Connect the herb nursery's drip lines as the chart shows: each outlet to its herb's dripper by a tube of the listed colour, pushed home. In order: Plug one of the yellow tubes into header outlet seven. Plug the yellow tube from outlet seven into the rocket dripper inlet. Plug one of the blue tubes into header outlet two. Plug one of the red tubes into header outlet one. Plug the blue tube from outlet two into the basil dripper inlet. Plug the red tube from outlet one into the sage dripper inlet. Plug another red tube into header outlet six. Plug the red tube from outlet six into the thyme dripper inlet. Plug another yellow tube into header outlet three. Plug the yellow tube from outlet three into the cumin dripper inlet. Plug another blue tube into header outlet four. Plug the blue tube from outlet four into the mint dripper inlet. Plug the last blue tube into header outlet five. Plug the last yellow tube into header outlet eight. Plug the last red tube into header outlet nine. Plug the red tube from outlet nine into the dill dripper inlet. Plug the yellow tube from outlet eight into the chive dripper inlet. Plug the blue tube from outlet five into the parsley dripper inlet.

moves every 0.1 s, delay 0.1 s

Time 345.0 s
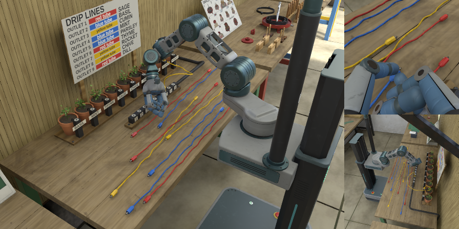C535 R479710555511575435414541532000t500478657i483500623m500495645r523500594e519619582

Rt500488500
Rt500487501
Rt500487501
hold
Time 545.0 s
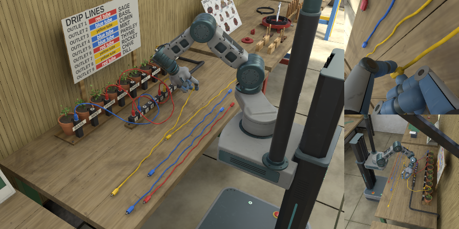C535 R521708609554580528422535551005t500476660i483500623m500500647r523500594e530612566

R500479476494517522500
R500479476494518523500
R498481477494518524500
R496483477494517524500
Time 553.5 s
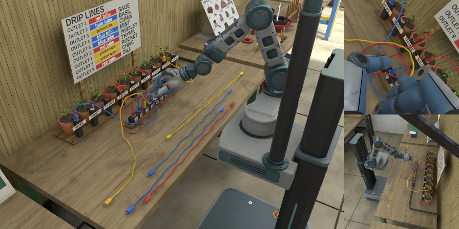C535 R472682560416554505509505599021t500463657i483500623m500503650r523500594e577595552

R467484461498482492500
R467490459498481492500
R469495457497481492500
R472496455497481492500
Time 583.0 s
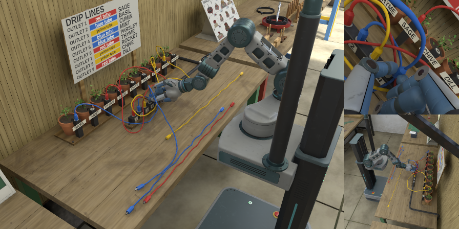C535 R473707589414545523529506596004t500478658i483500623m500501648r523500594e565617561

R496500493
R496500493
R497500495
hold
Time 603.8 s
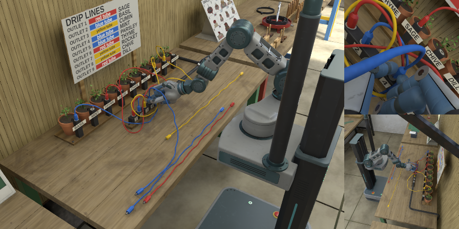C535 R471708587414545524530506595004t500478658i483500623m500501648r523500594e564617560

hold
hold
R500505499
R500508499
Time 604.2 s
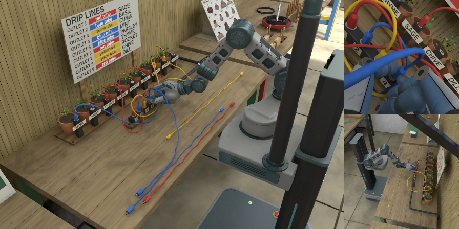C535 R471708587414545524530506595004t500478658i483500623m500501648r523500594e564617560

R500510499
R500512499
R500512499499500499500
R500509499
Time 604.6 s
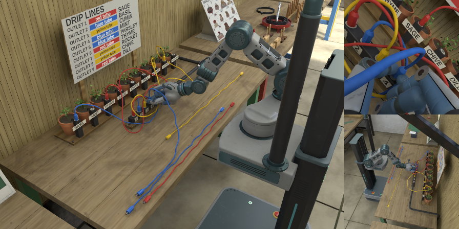C535 R471710587414544524530506595004t500478658i483500623m500501648r523500594e562619560

R500503499
R500499499
R500498499
hold
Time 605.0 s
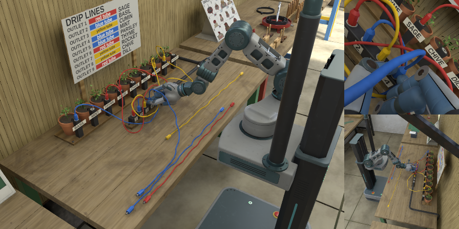C535 R471710586414545524530507595004t500479658i483500623m500501648r523500594e563619560

hold
hold
hold
Rt500508496m500495497
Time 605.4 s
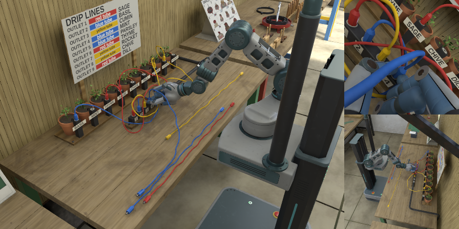C535 R471710586414545524530507595004t500479658i483500623m500502648r523500594e563618560

Rt500493498m500500499
R500499500m500499500
Rt500493498
Rt500489499m500500501
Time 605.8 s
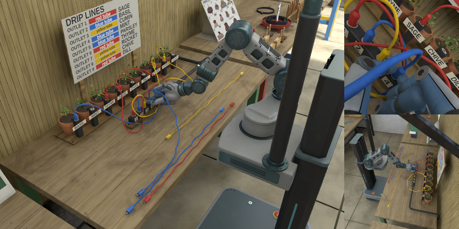C535 R472710586414545524530507595008t500475656i483500623m500502648r523500594e563618560

Rt500488501
Rt500491502
Rt500497502
Rt500500501
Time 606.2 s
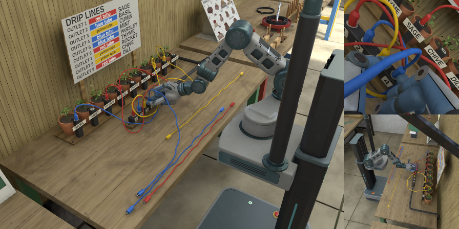C535 R472710586414545524530507595020t500462657i483500623m500501648r523500594e563618560

hold
hold
R507499498
R515496496
R524493494
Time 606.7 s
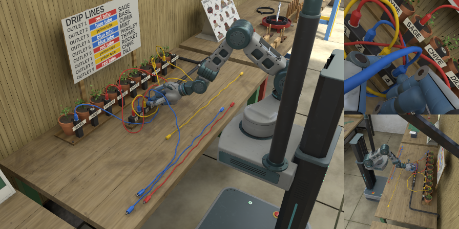C535 R474710586414545524530507595021t500462658i483500623m500502649r523500594e563618560

R529490494
R535485497t500501500
R538479500500500499500
R536469502498500496500
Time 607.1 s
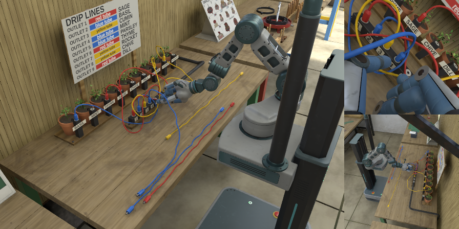C535 R487704584414545524530507595020t500462658i483500623m500502649r523500594e572612558

R530461500495499493500
R519454495492498488500
R507452489490496485500e540468479
R491460478491492486500
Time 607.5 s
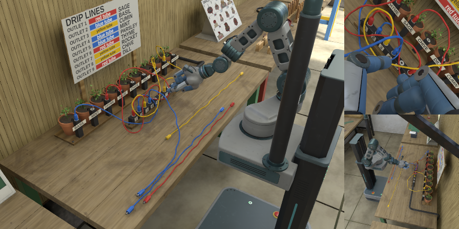C535 R497688582420557518529511595020t500463658i483500623m500502649r523500594e590598553

R478472468494488489500
R470484461496485492500
R468489457496484495500
R470493455496484496500
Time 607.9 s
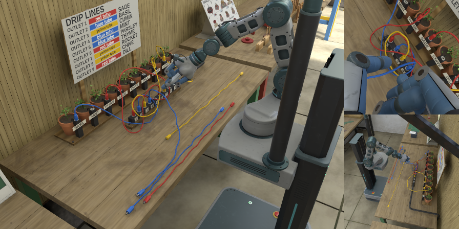C535 R489678568428569500514515598020t500463658i483500623m500502649r523500594e594592550

R473495454497484496500
R475497452497484496500
R478498451497484496500e474507502
R480499450497485496500e474507500
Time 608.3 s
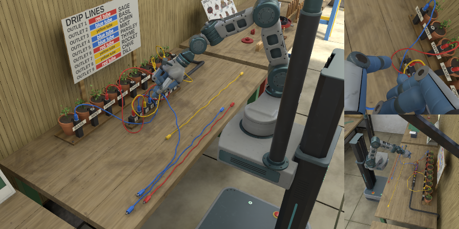C535 R478676548435573480492520598020t500463658i483500623m500502649r523500594e584593553

R484499449496485496500e473507500
R486500448496485496500
R488501448497485496500
R491501447497485496500
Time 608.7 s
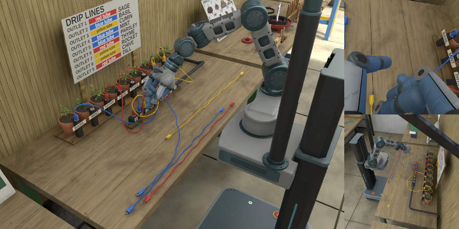C535 R472676525445575464473525593020t500463658i483500623m500502649r523500594e573596553

R493502447497485496500
R496505447497486497500
R499508447496486497500
R501513449496486496500
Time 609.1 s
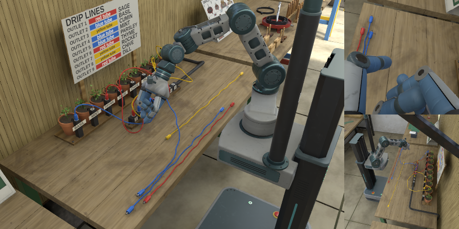C535 R470678503459577450456531584020t500463658i483500623m500502649r523500594e560599550

R502520452497487496500e471515488
R504528455498488497500e472520485
R507534459498489498500
R507538463497490498500
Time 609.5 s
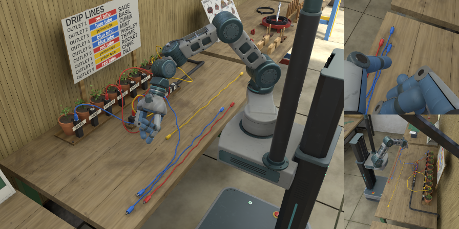C535 R471687482473577441442536573020t500463658i483500623m500502649r523500594e548605545

R507540465497491498500
R506541472498493498500
R504540480499495499500
R501534490
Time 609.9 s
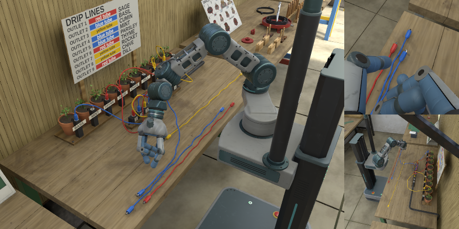C535 R474704469484576437435540565020t500463658i483500623m500502649r523500594e536614539

R501526497
R501514501
R501505501
hold
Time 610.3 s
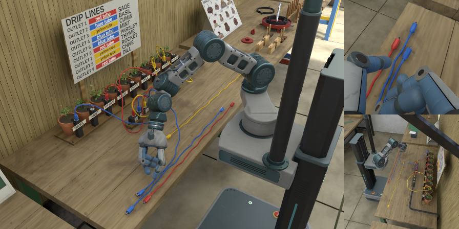C535 R475714467484575436435541564020t500463658i483500623m500502649r523500594e531620536

hold
hold
Rt500496500m500491494
hold
hold
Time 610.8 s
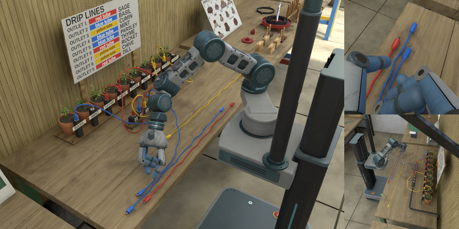C535 R475713467484575436435540564018t500461658i483500623m500498647r523500594e531620536

hold
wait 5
R494503494500498500500
R488507488499496500500
R482512482499494500500e476520492
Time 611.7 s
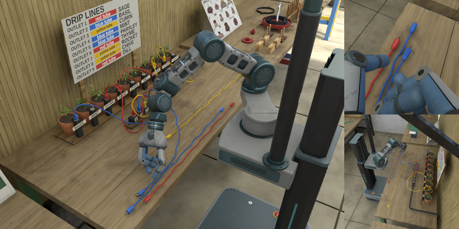C535 R474714466485575436434540563017t500459658i483500622m500495645r523500594e530620536

R480513479500494500500e475525489
R481515480500494500500
R484516484500495500500
R489515493
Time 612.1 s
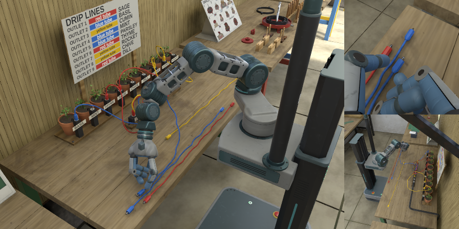C535 R466719458491575435429541557017t500459658i483500622m500495645r523500594e520630532

R493513500
R495508504
R495504504
R496502503
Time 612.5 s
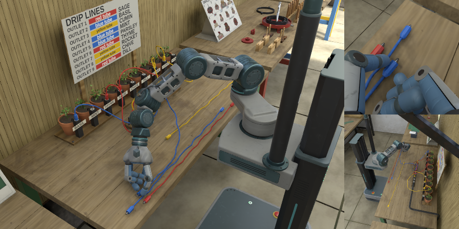C535 R463725457492575434427541555017t500459658i483500622m500495645r523500594e514635530

R499501502m500497498
Rm500496497
Rm500495496
Rm500494495
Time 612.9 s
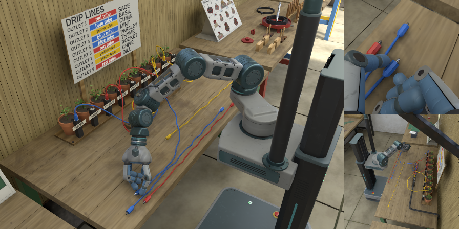C535 R462725458492575434428541555016t500459658i483500622m500494644r523500594e514635531

Rm500493495
Rm500492494
Rt500507503m500498500
Rm500496497
Rt500509502m500496496
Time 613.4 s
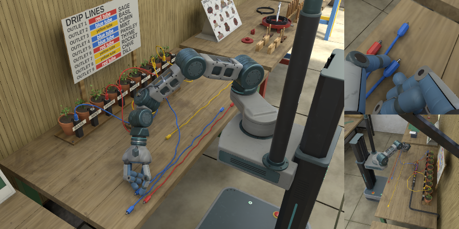C535 R462725458492575434428541556013t500462659i483500622m500494644r523500594e514635531

Rt500514499m500495495
Rt500515497
Rt500515496m500496496
hold
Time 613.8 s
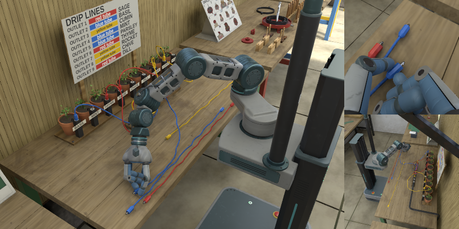C535 R462724457492575434427541555006t500470661i483500622m500494644r523500594e514635531

Rt500512497m500494495
Rt500511497m500493494
Rm500491493
Rm500491492
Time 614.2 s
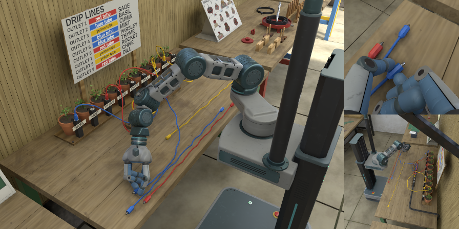C535 R462724457493574434428542555005t500471661i483500622m500495644r523500594e514635531

hold
Rm500491492
hold
R498501501
R498492501m500491493
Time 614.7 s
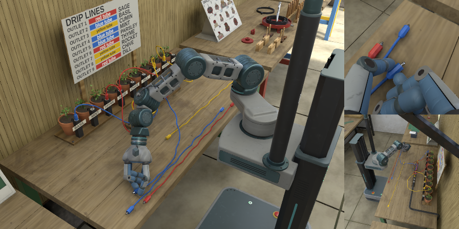C535 R462724457493574434428542555005t500471661i483500622m500494644r523500594e514635531

R499480501
R500466499500500501500m500491493
R500462500
R500474500m500491492
